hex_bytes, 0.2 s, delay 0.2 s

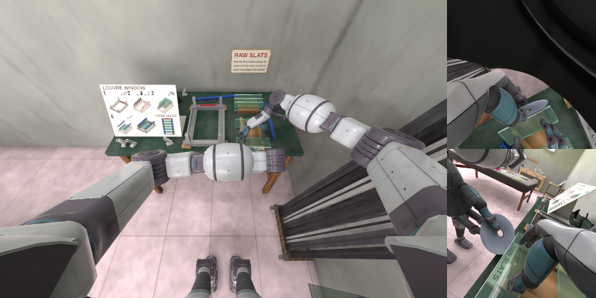R 174 677 562, 0 98 -20, -99 -2 -11, 88, tips 25 2 153, 34 110 155, 10 111 152. L 150 663 445, -7 38 92, -1 -92 38, 2, tips 19 -42 154, 34 -64 155, 8 -65 152. Base. Head 0 54. Camera 726, 0 81 58, 100 0 0

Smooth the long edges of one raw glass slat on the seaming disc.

80080080080080080048D8008008008008008008008008009947E681A7E17ED818FFF8008008007FF8137FD7FC7EE80C800800800800800
